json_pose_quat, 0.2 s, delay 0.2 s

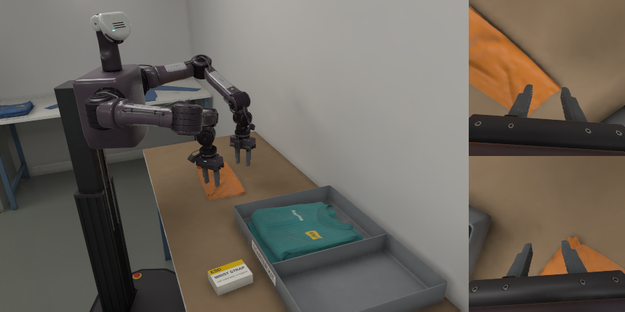R 393 -25 927, 3 4 -100, -81 59 0, 46. L 521 158 927, -3 -4 -100, 82 -57 0, 44. Base. Camera 547 -1397 1645, -4 91 -40, 100 2 -5
{"right": {"position": [0.393, -0.025, 0.927], "rotation": [0.022, -0.454, 0.891, 0.012], "gripper": 0.046}, "left": {"position": [0.521, 0.158, 0.927], "rotation": [0.013, 0.885, 0.464, -0.023], "gripper": 0.044}, "base": [0.000, 0.000, 0.000]}

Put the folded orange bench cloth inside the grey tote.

{"right": {"position": [0.385, 0.004, 0.916], "rotation": [0.029, -0.360, 0.932, 0.023]}, "left": {"position": [0.519, 0.145, 0.916], "rotation": [0.002, 0.931, 0.363, -0.034]}}
